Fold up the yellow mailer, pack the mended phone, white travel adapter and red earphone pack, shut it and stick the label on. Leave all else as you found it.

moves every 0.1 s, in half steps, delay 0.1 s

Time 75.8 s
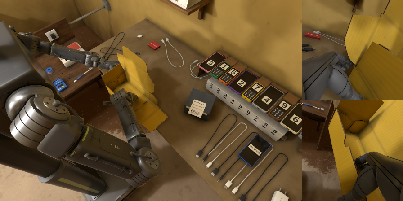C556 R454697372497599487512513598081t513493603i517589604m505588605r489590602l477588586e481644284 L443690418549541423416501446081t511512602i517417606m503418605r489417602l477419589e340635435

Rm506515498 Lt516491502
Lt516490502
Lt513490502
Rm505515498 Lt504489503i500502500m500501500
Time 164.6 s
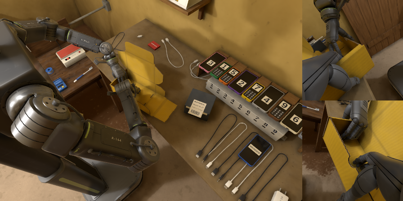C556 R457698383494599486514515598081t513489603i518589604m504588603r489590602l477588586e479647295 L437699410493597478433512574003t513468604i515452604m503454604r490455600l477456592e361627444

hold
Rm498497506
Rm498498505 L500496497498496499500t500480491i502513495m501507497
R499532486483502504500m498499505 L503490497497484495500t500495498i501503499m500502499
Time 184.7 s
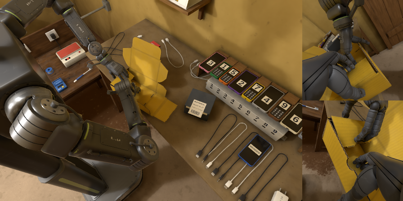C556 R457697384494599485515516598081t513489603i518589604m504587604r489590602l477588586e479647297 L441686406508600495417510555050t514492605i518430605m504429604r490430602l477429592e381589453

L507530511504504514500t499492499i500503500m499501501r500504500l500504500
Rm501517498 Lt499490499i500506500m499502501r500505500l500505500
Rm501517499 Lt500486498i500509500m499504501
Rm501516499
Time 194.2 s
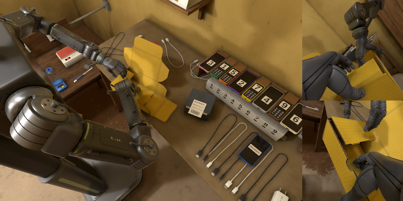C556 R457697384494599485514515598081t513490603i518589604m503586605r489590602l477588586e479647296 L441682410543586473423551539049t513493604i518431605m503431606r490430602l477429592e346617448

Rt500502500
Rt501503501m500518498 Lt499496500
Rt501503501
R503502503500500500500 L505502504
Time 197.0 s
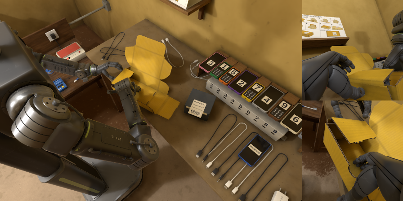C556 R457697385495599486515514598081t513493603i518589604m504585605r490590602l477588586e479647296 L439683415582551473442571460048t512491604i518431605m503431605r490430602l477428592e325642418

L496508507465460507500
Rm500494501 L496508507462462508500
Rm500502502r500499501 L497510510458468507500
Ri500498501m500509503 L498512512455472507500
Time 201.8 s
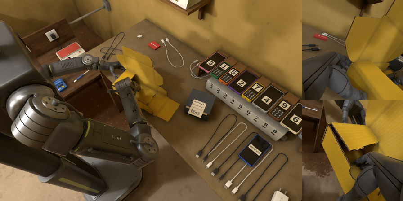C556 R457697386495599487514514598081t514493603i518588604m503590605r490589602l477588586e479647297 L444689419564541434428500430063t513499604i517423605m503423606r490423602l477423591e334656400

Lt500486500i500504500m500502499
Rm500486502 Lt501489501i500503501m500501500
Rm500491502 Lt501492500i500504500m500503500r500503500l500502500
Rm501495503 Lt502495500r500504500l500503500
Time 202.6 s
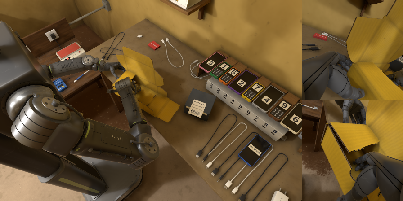C556 R457697385495599485515516598077t513493603i518588604m502576606r490589602l477588586e479647297 L444689418564540435429500430055t511493605i518425605m503425605r490430602l477428592e335657400

R502534488m501508503 L494500492500466500500
Rm501511503 L495498491500460500500
Rm502513502 L496498489500458500500t501501500
Rm502516502 L497498487501458498500t502502500
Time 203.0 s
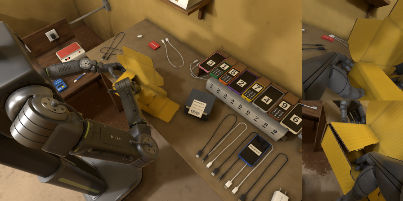C556 R457697385495599485515515598077t513493603i518588604m503576605r490589602l477588586e479647297 L443689418574541446441500419054t510491604i518423605m503426605r490430602l477428592e331657392

Rm502519501 L496498486510460498500i500501500m500499500
Rm502521500 L496496483520464498500t504505500i500502500m500501500r500496500l500498500
Rm503523499 L495494481530468499500t506511501i500498500m500497500r500493500l500494499
Rm503524499 L498494480531474500500t507514501l500494499
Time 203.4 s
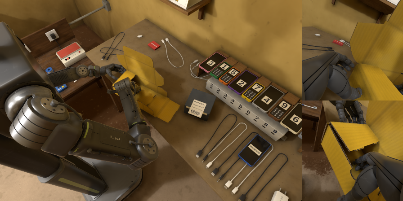C556 R457697385495599485516515598078t513493603i518588604m503577605r490589602l477588586e479647297 L441688418582542462456504410050t508488604i518425605m503426605r490430602l477428592e331659379

R501532493m503525498 L502496486523482501500t508517501
Rm503526498 Lt509520500
Rt500499501m503527497 L509502492t511521499
Rt500497501m503527497 Lt513523498
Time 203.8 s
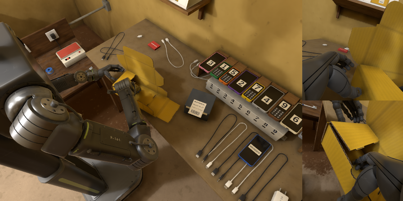C556 R457697385496599485516515598078t513493603i518589604m503579605r490589602l477588586e479647297 L440687417585547477466517408052t507488604i518423605m503423605r490423602l477422591e333658367

Rm503528496 L511504493498498499500t514523497
Rt500498500m503529495 Lt515524497
Rm504530495 Lt517523496
Rm504529495 Lt518522496
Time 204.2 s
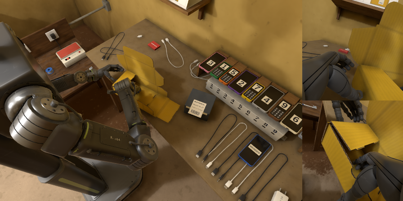C556 R457698385496599485516516597081t513489603i518589604m503580604r490589602l477588586e479647297 L439687417586547478466518408058t507494604i518423605m503423605r490423602l477422591e333658367

R504502501500500500500m504530495 L506502502500500500500t519522495
L507502501t520521495
Rt500501500m504529494 Lt519517495
Rm502513495 Lt512504497
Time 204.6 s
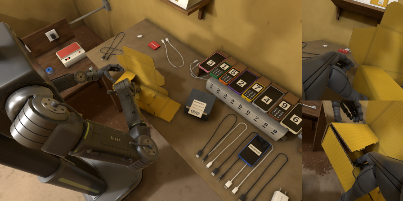C556 R458697384496599486517514598081t513489603i518589604m505599603r490589602l477588586e479648296 L439687417585547477466518408074t518510602i518423605m503423605r490423602l477422591e332658368

Rm499496502 Lt505497500
Rm497484506 Lt501493501
R497506497496498502500m497482506 L498500496500498500500t497491502
R497520497492498506500m498485505 L501500493500494500500t495492502
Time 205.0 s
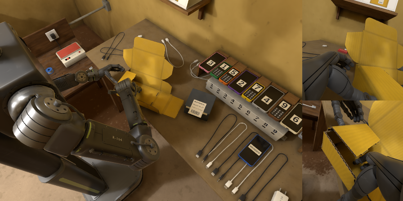C556 R458698385496599486516515598081t513489603i517589604m504603602r490590602l477588586e479648297 L440687417586547478466518408076t527511601i518423605m503423605r490423602l477422591e333658367

R497530495489498507500m499484504 L503500490507494498500t494494501
Rm500482505 L503496490520498498500t495496501
Rm501480505 L505494491531506497500t496497501
Rt500502501m501478506 L505492494537512497500t495498501
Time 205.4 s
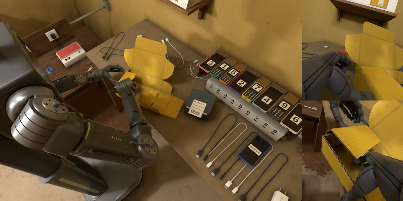C556 R458698385495599486515515598081t513489603i517589604m502601601r490590602l477588586e479647297 L440686415586547482468523408068t520504602i518423605m503423605r490423602l477422591e332658366

Rt500503501m502476506 L505492494539516497500t496498500
R499528492t501504501m502474506r500501500 L505490494541518495500t498498500
Rm502472506 L504490493541520495500t500498500
Rt501504501m502470506r500501499 L504492493541520495500t500498500
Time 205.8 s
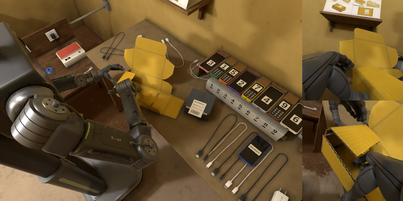C556 R458698385495599487515514598081t512490603i517588605m502600601r490589603l477588586e479648297 L441685415586549485463540417066t516502603i518423605m503423605r490423602l477422591e328657375

Ri501502499m502468506r500501499 L502494494534518497500t501498500
Rt501503501m502466505 L502496494523512498500
Rt501503501m502465505 Lt501498500
Ri500504499m502465505r500500501 Lt500497500
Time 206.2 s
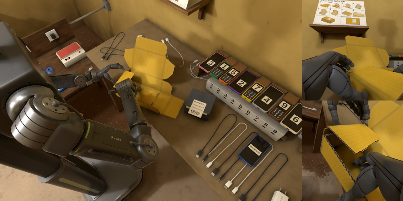C556 R458698386495599488515513598081t513492604i518587605m502598602r490591602l477588586e479648297 L441684414586550486456556430064t516500603i518423605m503423605r490423602l477422591e325655387

Rt501503501 Lt500497500
Ri500503499r500499500 Lt500497500
Ri499500500r500499500 Lt500497501
Ri500499500m502465503 Lt499497501
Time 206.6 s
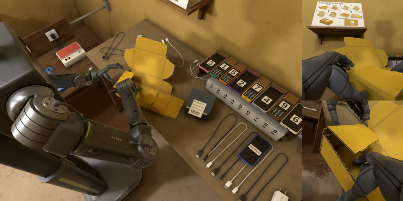C556 R458698386495599488515513598081t513493604i518591604m503597603r490590602l477588586e479648297 L441684413586550486455558431062t515497603i518423605m503423605r490423602l477422591e325654388

hold
Rt500502500
L503498497
Rt500501500m502465503 Lt500499500
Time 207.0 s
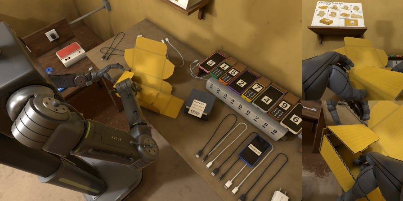C556 R458698386495599488515513598081t513494604i518589604m503597603r490590602l477588586e479648297 L441684413586550486455557431060t514496604i518423605m503423605r490423602l477422591e325654388

Rt500499499
Lt500500501
Rm503465502
hold
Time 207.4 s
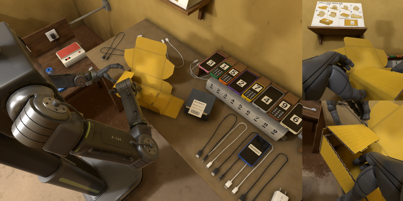C556 R458698386495599488515513598081t513493603i518589604m503596603r490590602l477588586e479648297 L441683413586550486455557431060t513496604i518423605m503423605r490423602l477422591e325655388

hold
L501500498t500501500
hold
Rm500475502 Lt500502500
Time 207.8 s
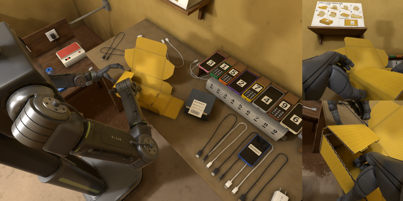C556 R458698386495599487515514598078t513493603i518589604m506577603r490590602l477588586e479648297 L441683413586550486455557431061t513497605i518423605m503423605r490423602l477422591e325655388

hold
Rm500494502
Ri500497502m500502503r500496502
Ri500495502m500508503r500495502
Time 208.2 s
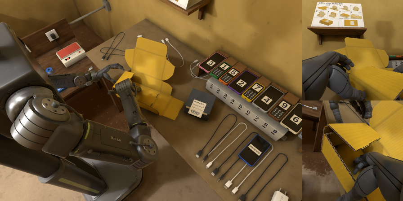C556 R458698385495599486515515598072t513493603i518592603m505562605r489594601l477588586e479648297 L441683413586550486456558431062t512498605i518423605m503423605r490423602l477422591e325655388

Rm499513504r500494502 Lt502501500
Ri500495502m499516503
Ri500494502m499522503r500493503
Rm498525502
Ri500494502m498530501r501491503
Ri500493502m497533500
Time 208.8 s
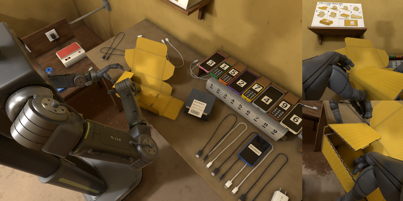C556 R457698385495599485515515598072t513493603i517591603m504563605r488594601l477588586e479648297 L441683413586550486456558431062t512498605i518423605m503423605r490423602l477422591e325655388

Rm497537498r502489503
Ri501492502m497540496r502489503
Ri501491502m498542495r502489503
Ri501491502m498542493 Lt502501500
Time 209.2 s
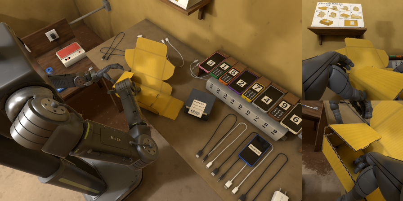C556 R457698385495599485515515598074t513493603i517590604m503568605r489592602l477588586e479648297 L441683413586550486456558431062t512498605i518423605m503423605r490423602l477422591e325655388

Ri500490503m499542491r501491502
Ri500489503m499542489
Rm500537489
R503530497m500528490
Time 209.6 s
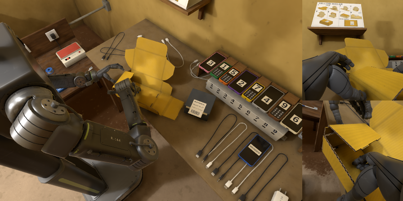C556 R457698385495599486515515598081t513493603i518585605m502590602r490587603l477588586e479648297 L441683413586550486456558432063t512498604i518423605m503423605r490423602l477422591e325655388

Ri499492501m501493504r500498501 Lt502500500
Rt500501500m501480509r499499501
Ri499493501m501479509r499501500
Ri499492501m501485505r499502500
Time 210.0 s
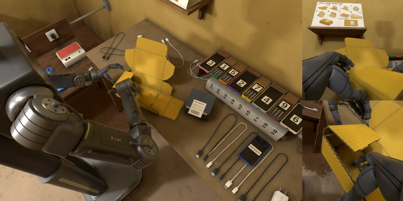C556 R457698385494599487515514598081t513493603i518583606m503605600r490585603l477588586e479648297 L441683413586550486455558431063t513499604i518423605m503423605r490423602l477422591e325655388

Rm501489504r499503500 Lt501499500
Rm501487504r499504500
Rm501485505r499506499
Rm501483505r499507499
Rm501482505r499509498
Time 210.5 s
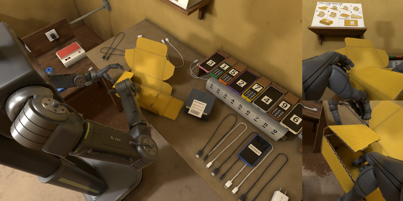C556 R457698386495599487515514598081t513493603i518582606m503599602r490584604l477588586e479648297 L441683413586550486456558431063t513499604i518423605m503423605r490423602l477422591e325655388

Rm501480505r499508498
Rm501478505r500502499 Lt501498500
Rm501477505r500499500 Lt500498500
Rm501476505r500498500
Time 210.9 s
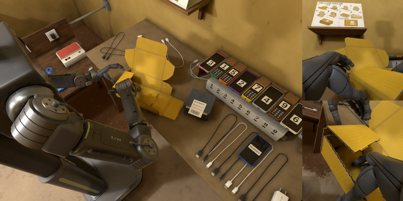C556 R457698386495599487514513598081t513493603i518581606m503598602r489592602l477588586e479648297 L441683413586550486455558431063t513499604i518423605m503423605r490423602l477422591e325655388

Ri498495501m501474505
Rm501473505
Rm501472505
Rm501470505
Rm501469505
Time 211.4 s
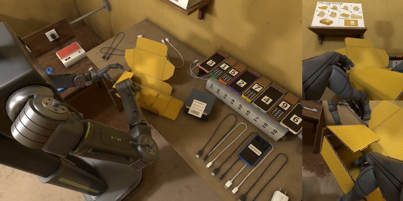C556 R457698386495599488514513598081t513493603i517578607m503596603r489590602l477588586e479648297 L441683413586550486456557431062t513498604i518423605m503423605r490423602l477422591e325655388

Rm501468505
Ri500499500
Ri501503500
Ri501510498
Ri501511497m501468503
Ri501509498m501467503
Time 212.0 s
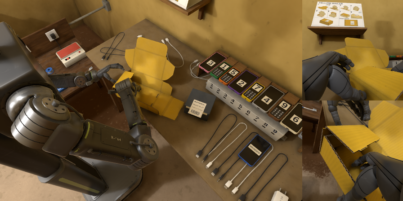C556 R458698386495599488515512598081t513493603i517585605m504596604r489590602l477588586e479648297 L441683413586550486455557431062t513498604i518423605m503423605r490423602l477422591e325655388

Lt500498501
hold
Rm500467502
Rm500466502 Lt500499500
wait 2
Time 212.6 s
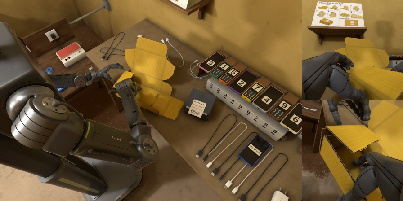C556 R458698386495599488514512598081t513493603i518589604m504595604r489590602l477588586e479648297 L441683413586550486455557431061t512497605i518423605m503423605r490423602l477422591e325655388

hold
Lt501500500
hold
Rm500466501
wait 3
Rm500473502
